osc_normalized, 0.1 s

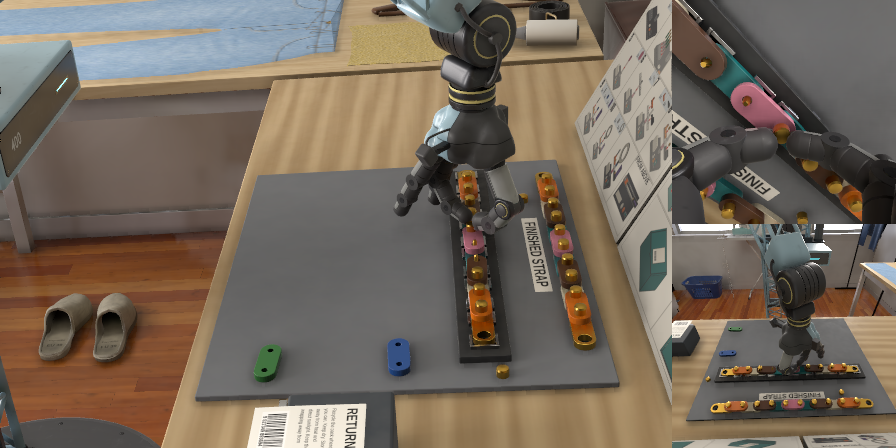R 753 9 807, -3 3 -100, -71 70 4, 6, tips 0 -18 158, 30 104 173, 0 12 160, -30 95 176. Camera 714 -1305 1512, -10 88 -47, 99 6 -9

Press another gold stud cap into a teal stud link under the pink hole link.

[0.003, -0.002, 0.003, 0.000, 0.000, 0.000, 0.90, 0.000, 0.000, 0.000, 0.000, 0.000, 0.000, 0.000, 0.000, 0.000, 0.000, 0.000, 0.000]
